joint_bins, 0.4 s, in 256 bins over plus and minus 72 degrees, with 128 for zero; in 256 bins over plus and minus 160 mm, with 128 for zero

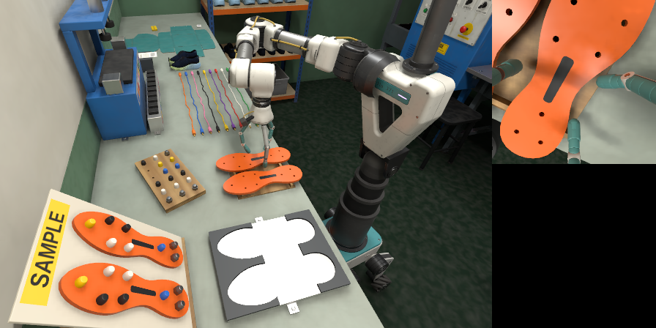R joints 102 67 -98 127 -89 87 -20, 379 -225 873, 0 0 -100, -18 -98 0, 83, tips 0 -72 200, 31 18 200, -31 18 199. Torso joints 278. Base. Camera 777 452 1529, -34 -66 -67, -90 44 2

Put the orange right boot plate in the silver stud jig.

128 128 128 128 128 128 128 121 128 128 128 128 128 128 128 128 128 128 128 128 128
